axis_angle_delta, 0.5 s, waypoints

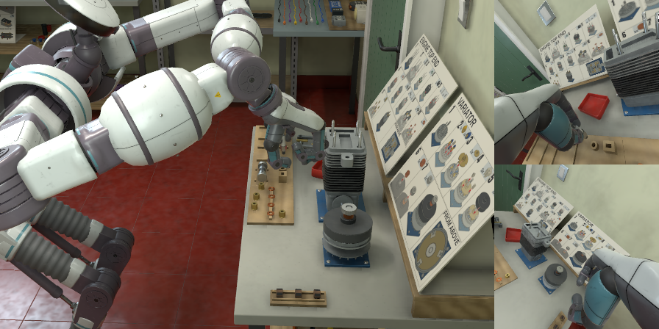R 719 -444 286, 0 0 -100, 94 34 0, 8, tips 24 38 133, 26 79 135, 8 54 93. L 694 18 118, 10 6 -99, -86 -50 -12, 0, tips 21 -44 153, 24 -71 155, 9 -55 80. Base. Camera 686 -1513 896, -5 87 -49, 100 5 -1

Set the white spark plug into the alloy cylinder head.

right position: 0.0 0.0 0.0; gripper: 0.8; thumb: 0.0 0.0 0.0; index: 0.0 0.0 0.0; middle: 0.1 0.0 0.0
left position: 1.5 -2.4 11.8; rotation: 0.55 -0.84 -0.01 3.0; thumb: 0.1 -0.8 -0.2; index: 0.1 0.7 -0.2; middle: 0.0 -0.1 -0.1
base: 0.0 0.0 0.0
